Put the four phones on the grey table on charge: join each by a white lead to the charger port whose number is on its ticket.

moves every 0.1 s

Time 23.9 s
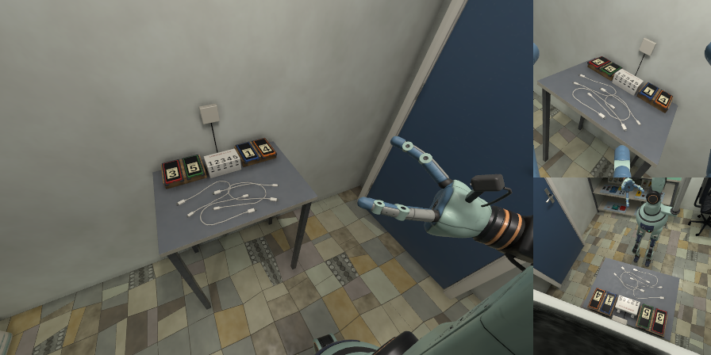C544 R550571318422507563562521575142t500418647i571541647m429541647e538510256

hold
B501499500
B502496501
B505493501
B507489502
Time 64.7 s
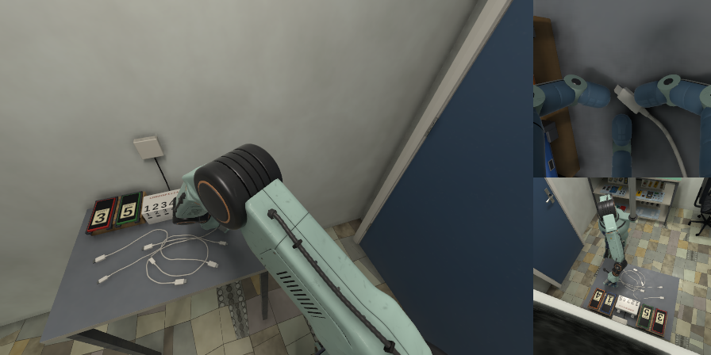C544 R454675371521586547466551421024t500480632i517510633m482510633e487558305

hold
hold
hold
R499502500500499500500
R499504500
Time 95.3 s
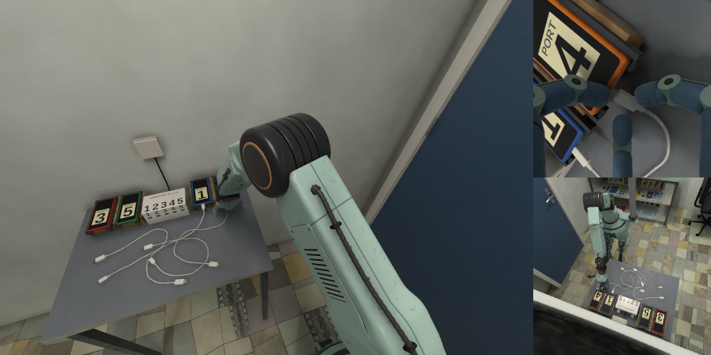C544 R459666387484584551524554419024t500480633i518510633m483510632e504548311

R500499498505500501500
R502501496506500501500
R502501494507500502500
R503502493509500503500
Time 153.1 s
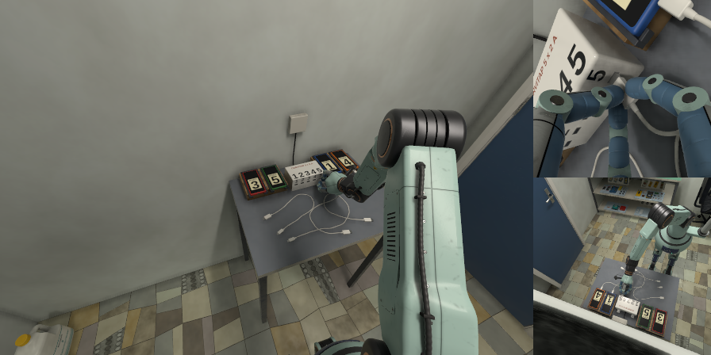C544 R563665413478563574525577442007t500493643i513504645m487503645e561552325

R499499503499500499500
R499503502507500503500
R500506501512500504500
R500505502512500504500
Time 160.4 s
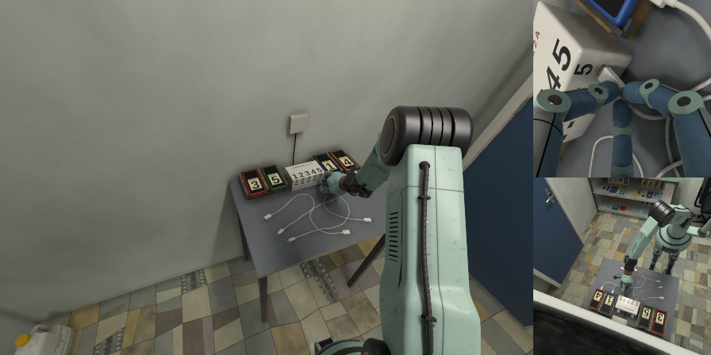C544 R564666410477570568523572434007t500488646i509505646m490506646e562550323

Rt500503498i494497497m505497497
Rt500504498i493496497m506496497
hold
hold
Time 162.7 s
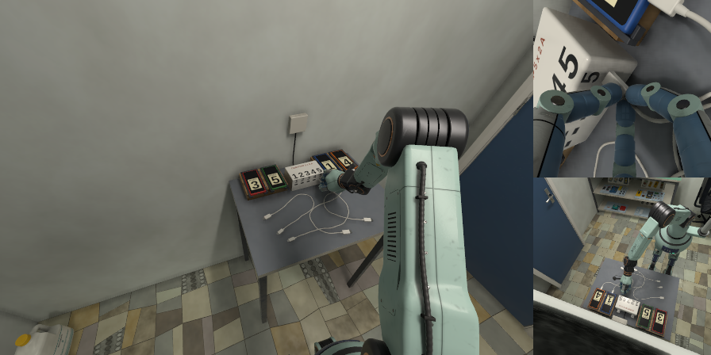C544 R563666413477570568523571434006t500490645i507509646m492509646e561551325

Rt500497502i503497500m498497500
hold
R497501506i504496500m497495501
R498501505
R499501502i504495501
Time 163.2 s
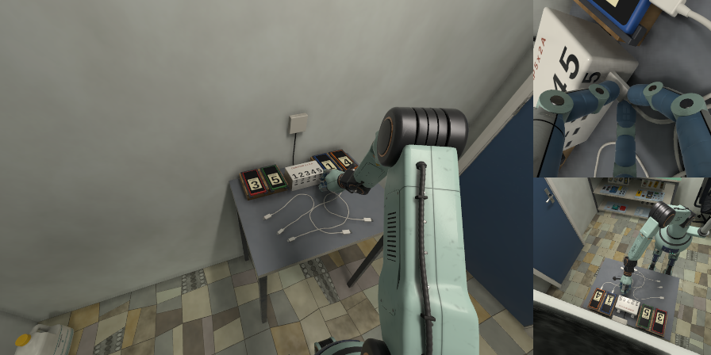C544 R563665413477570568523571434008t500488646i508510646m492509646e561551325

R500501499t500496500i508496501m492496501
R501500497i509496501m491496501
R502499495t500495500i510498501m490499501
R503499494i505500500m496502500
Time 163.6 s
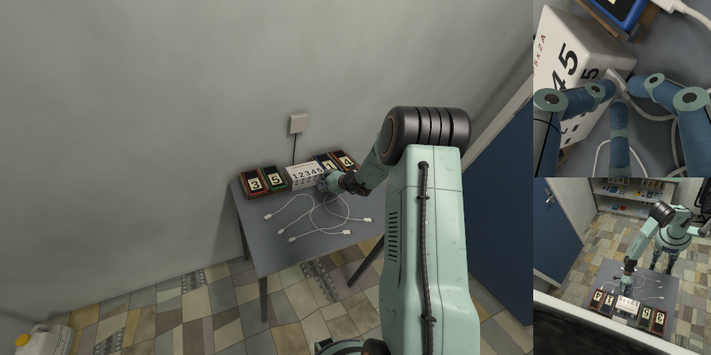C544 R563665411477570568523572434017t500484646i517505647m484505647e561550323

R503498494i500503500m500504500
R501498497i497503500m502503500
R500499499m502502500
Ri498501500
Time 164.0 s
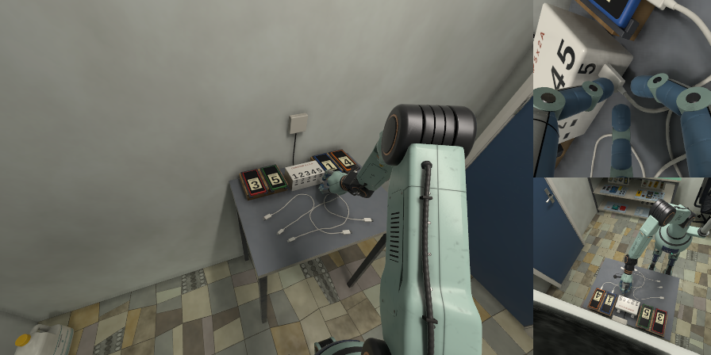C544 R564665409477569568523572434019t500483647i516508647m484509647e561549323

hold
R500499500t500496500i502502500m497502500
R500496499500498500500i503502500
R501491497500495500500
R503483494500490500500m499501500
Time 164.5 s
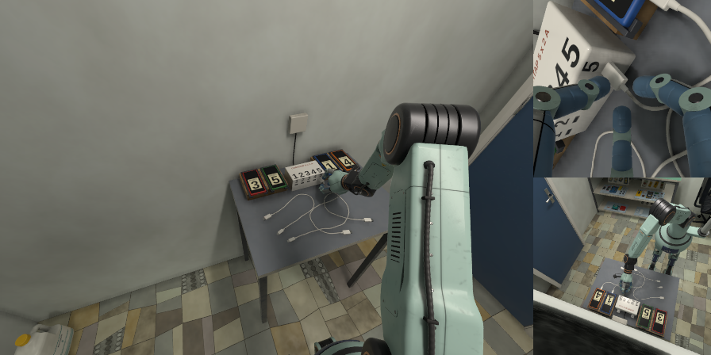C544 R564663409475569567525572435025t500479647i518510647m482510647e562548322

R506477491499484500500
R507476490498476499500
R508479490497470498500
R509485490495467496500
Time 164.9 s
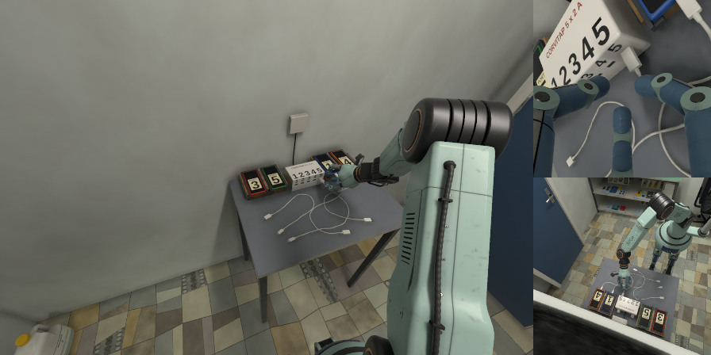C544 R566653404456572554547570446026t500479647i518510647m482511647e568545318

R509491490495465495500
R508495491496464495500
R508497492496464495500
R508499492497464495500
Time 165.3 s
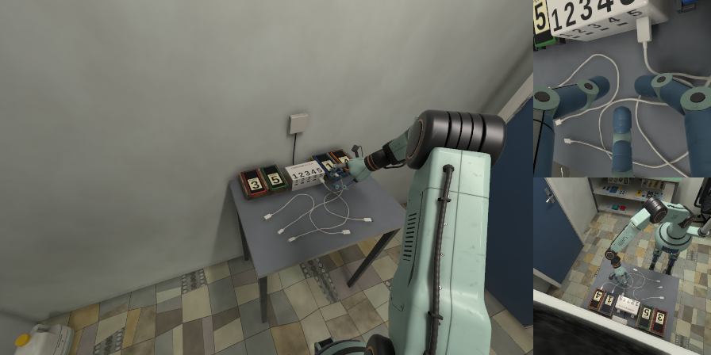C544 R569650399442579522574562473026t500479647i518510647m482511647e573553322

R507500492499464496500
R506500492500464497500
R506500492500464497500
R506500492500465498500
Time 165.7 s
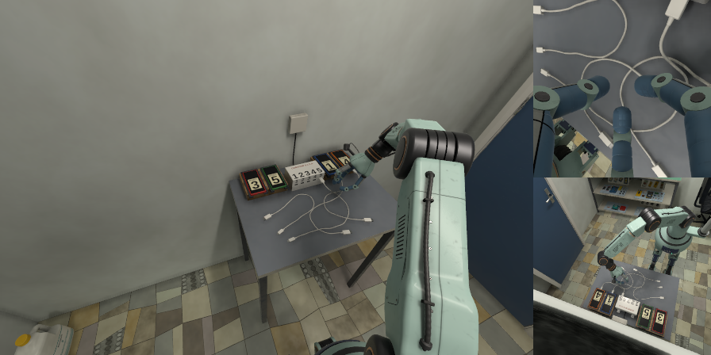C544 R572650394444582489581557516026t500479647i518510647m482511647e575565328

R505501492500465499500
R505501492500465500500
R505501492500464500500
R505501491500464500500
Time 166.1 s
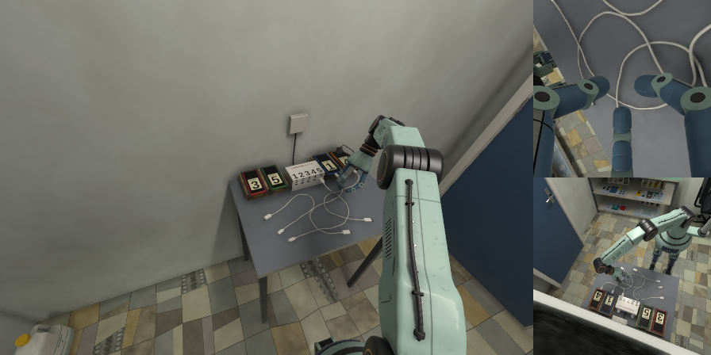C544 R575650390458583463562556555026t500479647i518510647m482511647e573578334

R504502491500464500500
R504502491499464500500
R504501490499463500500
R504502490498464500500
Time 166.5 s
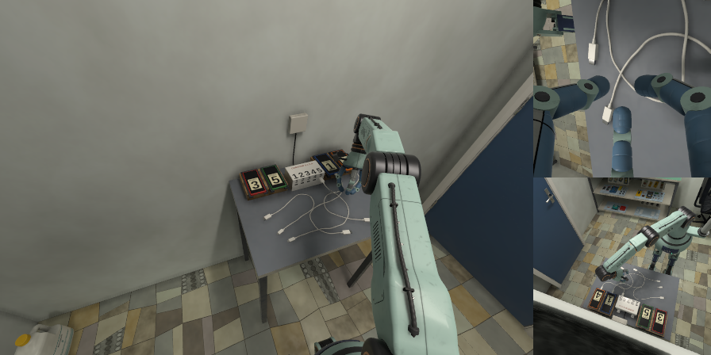C544 R578651385483583446524556579026t500479647i518510647m482511647e567583337

R504502490498464500500
R504502490497464499500
R504501490496464499500
R504502490495464498500
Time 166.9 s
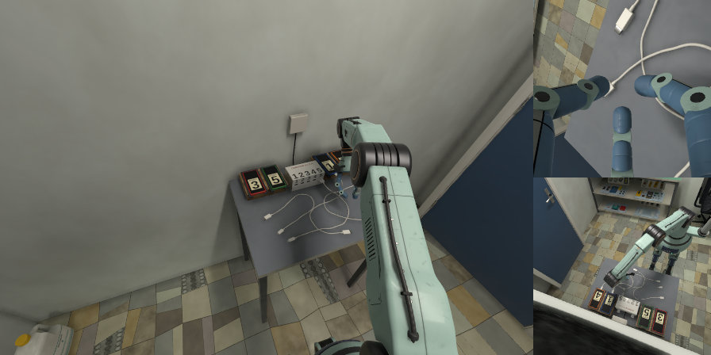C544 R581652381514580441481560578026t500479647i518510647m482511647e558576336

R504503490495464497500
R503504490494465495500
R503504489493465494500
R503506489493466493500
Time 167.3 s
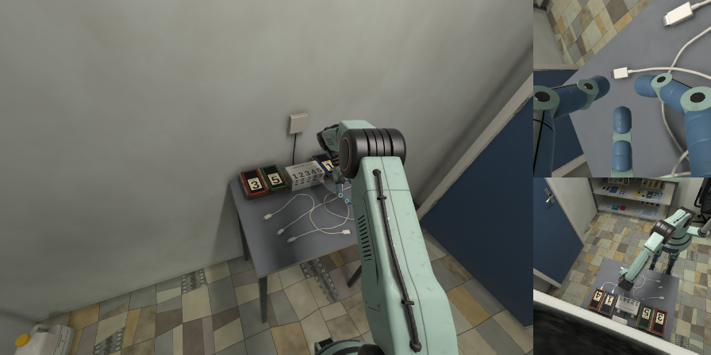C544 R584653377548572450450569552026t500479647i518510647m482511647e548565333

R503509489495465492500
R502513490496466492500
R501516491498467493500
R500517493499472495500
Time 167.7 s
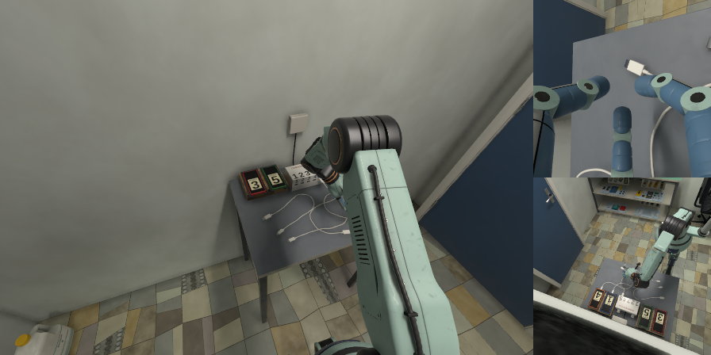C544 R587658374575562477440578518026t500479647i518510647m482511647e540556329

R500516494500477498500
R500513497500485499500
R500509498500491500500
hold
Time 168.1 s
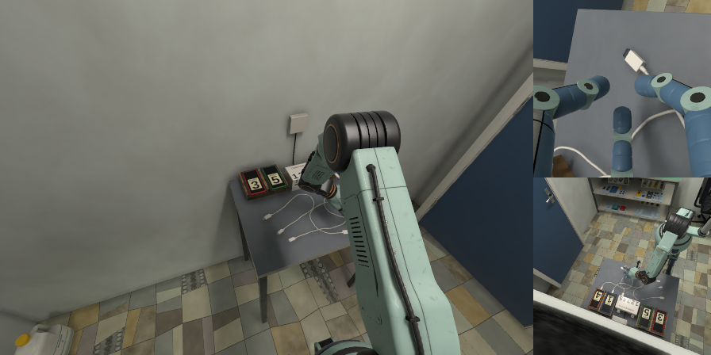C544 R587663373580560496440580503026t500479647i518510647m482511647e538554327

R500501499500499500500
hold
hold
R503501499
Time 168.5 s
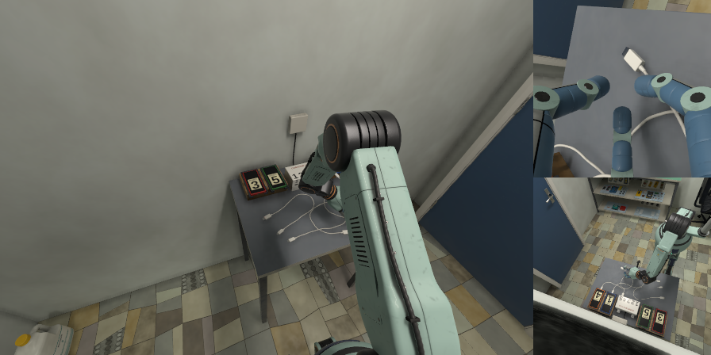C544 R587663373580560497440580502026t500479647i518510647m482511647e538554327

R508503498
R516507496
R521510494
R520514494500499500500
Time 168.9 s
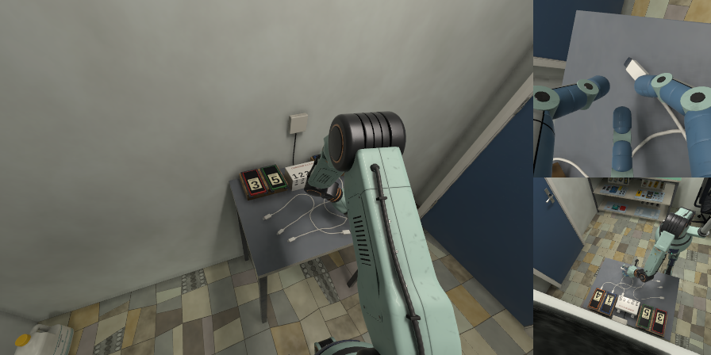C544 R593666371580560497440580502026t500479647i518510647m482511647e541555328

R517516495
R511513497
R506509498
R502505499
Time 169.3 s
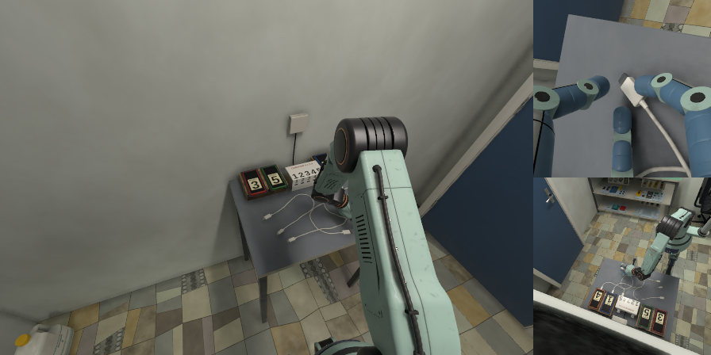C544 R598672369580560497440580502026t500479647i518510647m482511647e544558330

hold
R500500500
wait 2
R498501500
R497501499
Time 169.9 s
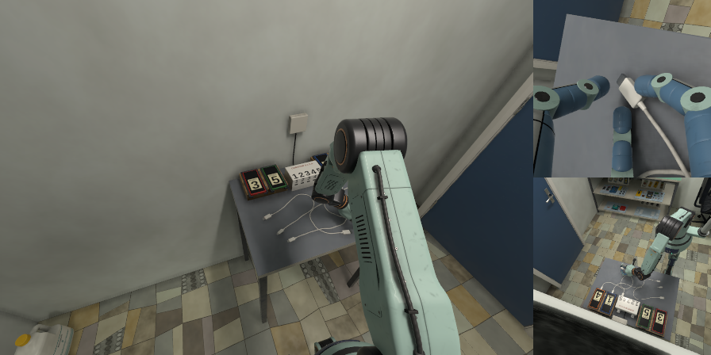C544 R598672369580560498440580502026t500479647i518510647m482511647e544559330

R498503499
R499504500
hold
R500502500m500501500
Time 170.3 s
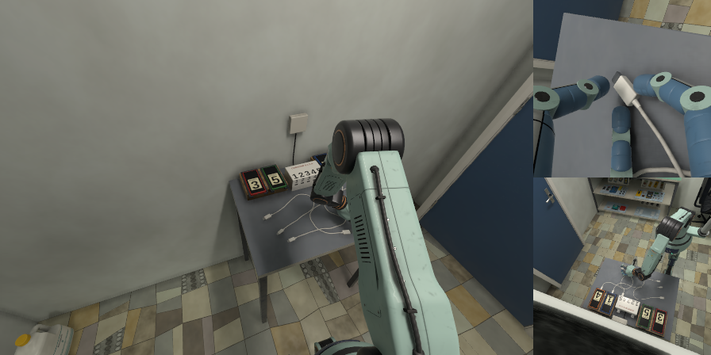C544 R597673369580560498440580502025t500479647i519509647m482509647e544559331

Rt500505500i495499500m505499500
hold
R501502500t500505500i495499500m505499500
Rt500505500i495499500m505498500
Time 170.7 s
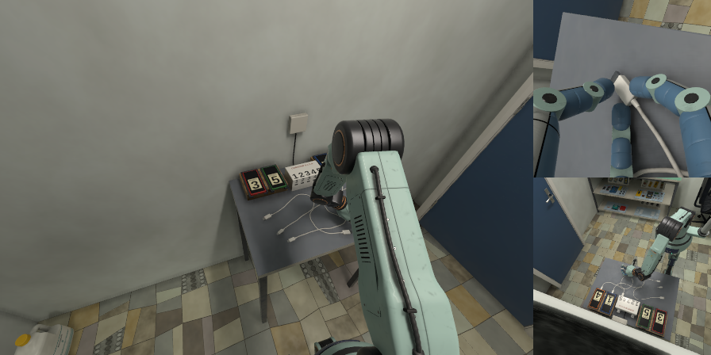C544 R597674369580560498440580502017t500484647i515507647m485507647e544560331

Rt500501499i497500499m502500499
Rt500503498i493498497m506498497
Rt500505497i490496495m510496495
Rt500506497i489495494m511495494
hold
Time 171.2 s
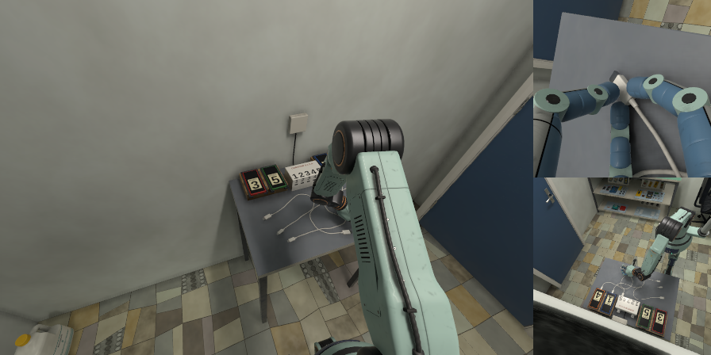C544 R597674369580560498440580502010t500490644i514505646m486505646e544560331

hold
hold
hold
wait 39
R500498500
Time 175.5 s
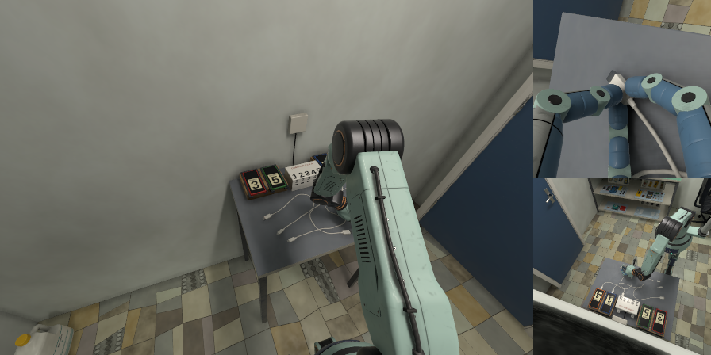C544 R597674369580560498440580502008t500492643i514503645m487503645e544560331

R500496500
R500495500
R500495500
R500493500
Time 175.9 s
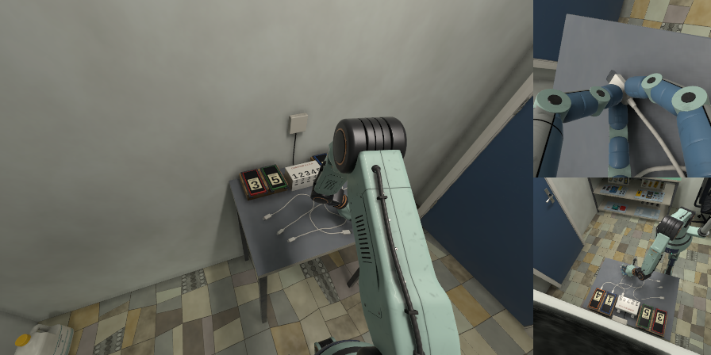C544 R597672369580560498440580502008t500492643i514503645m487503645e544558330

R500492500
R500491500
R500491500
hold
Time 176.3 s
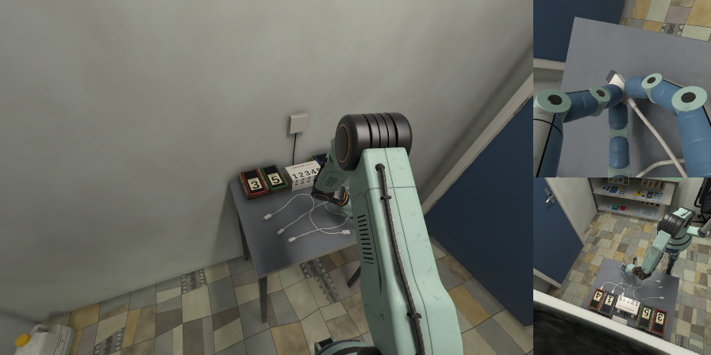C544 R597668369580560498440580502008t500492643i514503645m487503645e544555328

hold
hold
hold
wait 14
R500496500500503500500
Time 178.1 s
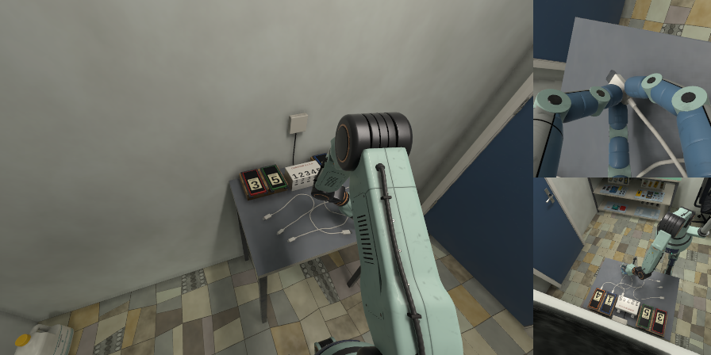C544 R597668369580560497440580502008t500492643i514503645m487503645e544555328

R500492500500507500500
R499488499499514500500
R497485499499521500500
R495486497499527500500
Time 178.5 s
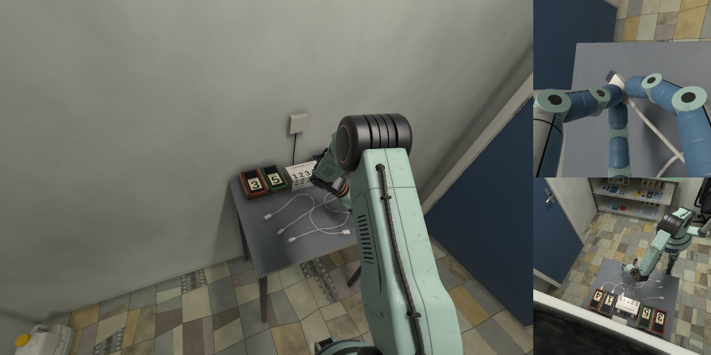C544 R596662368577560477442580516008t500492643i514503645m487503645e544556329

R492488495499532501500
R490493494499535501500
R490496493499536500500
R490497493499536500500
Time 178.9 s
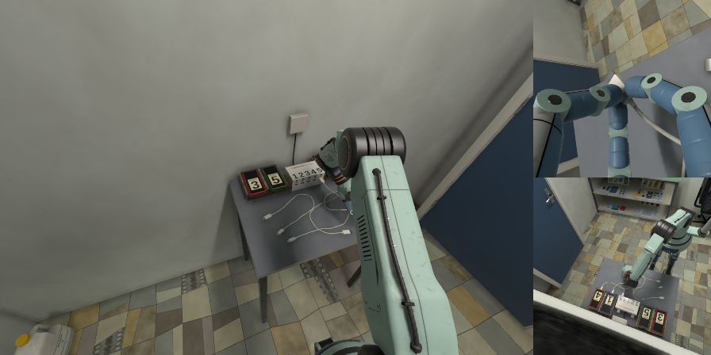C544 R591659364555561442456579542008t500492643i514503645m487503645e549565333

R489497493500537500500
R489498494500536500500
R490499495499536500500
R490499495499536500500
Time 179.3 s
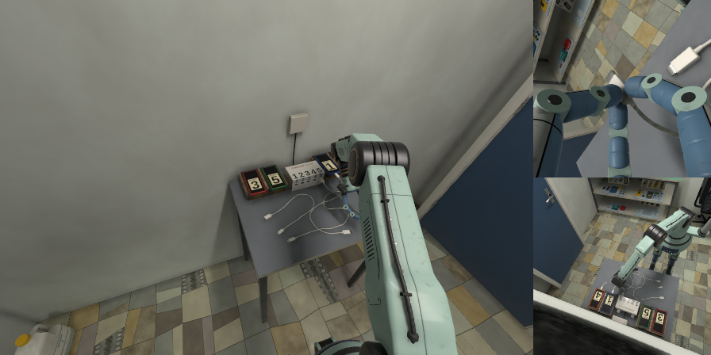C544 R585658362517561422484579559008t500492643i514503645m487503645e558576336

R489499496499537500500
R488499496500537500500
R488500497500537500500
R489499498499536500500
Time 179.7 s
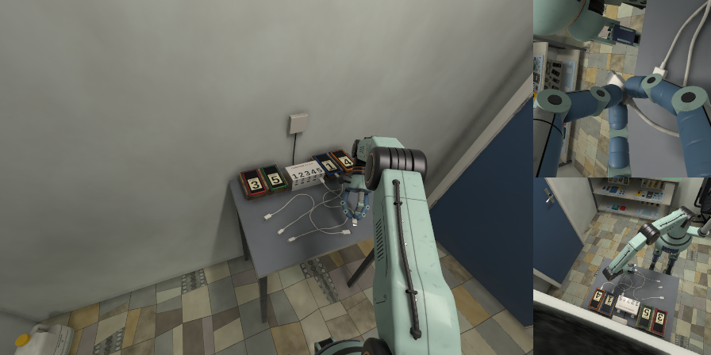C544 R578658361475561425516579559008t500492643i514503645m487503645e568579336

R489500500499537500500
R490500501500537500500
R491500502500537500500
R492500504500537500500
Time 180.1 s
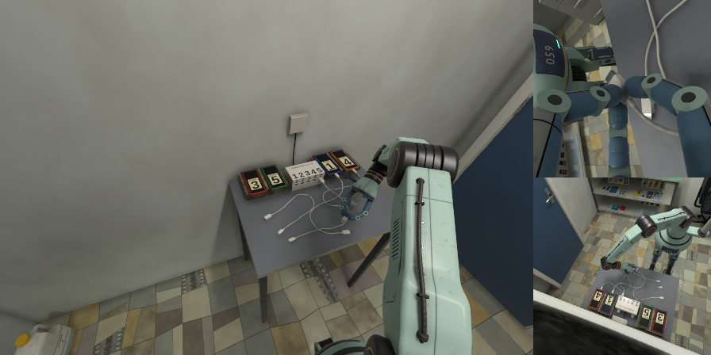C544 R572657362440560448544580542008t500492643i514503645m487503645e577573331

R492500505500537500500
R493501506500537499500
R493501507500536499500
R494501508500536500500
